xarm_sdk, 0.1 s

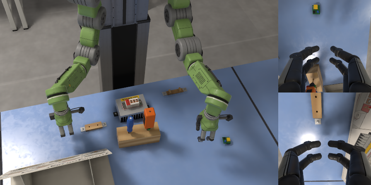R 368 -375 82, 0 0 -100, 100 0 0, 16, tips 18 -16 131, 18 16 131, -18 16 130, -18 -16 131. L 579 178 158, 0 0 -100, 97 -26 0, 28, tips 19 22 147, 18 -22 146, -18 -23 147, -18 22 146. Base. Camera 1110 -315 1319, -56 20 -81, 28 96 5
right.set_servo_cartesian([367.7, -375.1, 81.8, 179.9, -0.2, 90.2])
right.set_gripper_position(106)
right.move_thumb(18.4, -16.0, 131.0)
right.move_index(18.4, 15.6, 130.6)
right.move_middle(-18.4, 15.8, 130.1)
right.move_ring(-18.4, -15.7, 130.7)
left.set_servo_cartesian([579.4, 177.5, 158.1, -179.9, 0.0, 75.1])
left.set_gripper_position(191)
left.move_thumb(18.7, 22.3, 146.8)
left.move_index(18.4, -22.1, 146.3)
left.move_middle(-18.4, -22.6, 146.7)
left.move_ring(-18.4, 22.1, 146.2)
base.move(0.0, 0.0, 0.0)

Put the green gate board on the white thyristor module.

right.set_servo_cartesian([367.5, -375.3, 81.7, 179.9, -0.2, 90.2])
right.set_gripper_position(107)
right.move_thumb(18.4, -16.5, 131.0)
right.move_index(18.4, 15.7, 130.6)
right.move_middle(-18.4, 15.9, 130.0)
right.move_ring(-18.4, -15.4, 130.5)
left.set_servo_cartesian([577.6, 223.4, 132.8, -179.9, -0.1, 74.0])
left.set_gripper_position(193)
left.move_thumb(18.7, 22.6, 146.4)
left.move_index(18.4, -22.4, 146.4)
left.move_middle(-18.4, -22.8, 146.0)
left.move_ring(-18.4, 22.5, 146.3)
base.move(0.1, 0.0, 0.0)
